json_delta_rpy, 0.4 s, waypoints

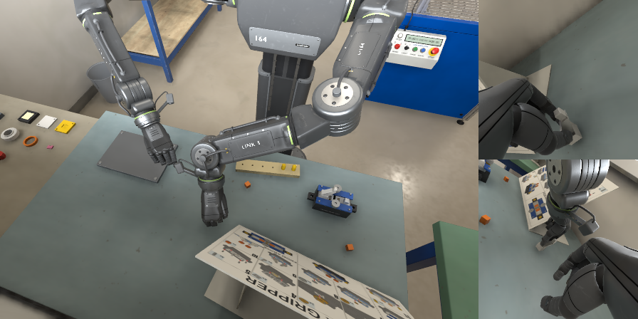R 475 -215 100, 13 18 -98, 69 69 22, 14, tips 12 21 105, 12 58 105, 5 36 62, -8 33 56, -18 33 50. L 581 -67 35, 0 0 -100, -93 -37 0, 1, tips 13 -29 104, 14 -48 105, 6 -37 55, -8 -34 49, -18 -33 44. Base. Camera 772 79 677, -52 -17 -84, -30 95 -1

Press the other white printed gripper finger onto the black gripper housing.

{"right": {"position": {"x": 0.0, "y": 0.1, "z": 0.0}, "thumb": {"thumb_x": 0.0, "thumb_y": 0.1, "thumb_z": 0.0}, "index": {"index_x": -0.1, "index_y": -0.4, "index_z": -0.1}, "middle": {"middle_x": -0.1, "middle_y": 0.2, "middle_z": 0.3}, "ring": {"ring_x": 0.0, "ring_y": -0.1, "ring_z": -0.1}, "little": {"little_x": -0.6, "little_y": 0.0, "little_z": -0.5}}, "left": {"position": {"x": 0.3, "y": -0.2, "z": 36.6}, "grip": 0.00, "thumb": {"thumb_x": 1.2, "thumb_y": -11.4, "thumb_z": -3.5}, "index": {"index_x": 1.8, "index_y": 11.6, "index_z": -4.2}, "middle": {"middle_x": 0.0, "middle_y": -1.0, "middle_z": -1.8}, "ring": {"ring_x": -0.5, "ring_y": -0.5, "ring_z": -1.0}, "little": {"little_x": 0.0, "little_y": -1.0, "little_z": -0.9}}, "base": {"forward": 0.0, "left": -0.2, "turn_left": 0.0}}
